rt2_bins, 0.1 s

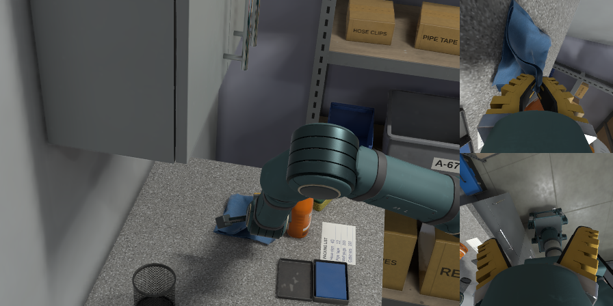R 459 75 248, 0 0 -100, 0 -100 0, 87. L 225 628 72, 76 24 -60, 56 22 80, 1. Camera -905 384 1058, 78 22 -59, 31 -95 5

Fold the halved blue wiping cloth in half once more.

0 128 128 128 128 128 128 1 128 126 125 126 130 132 251
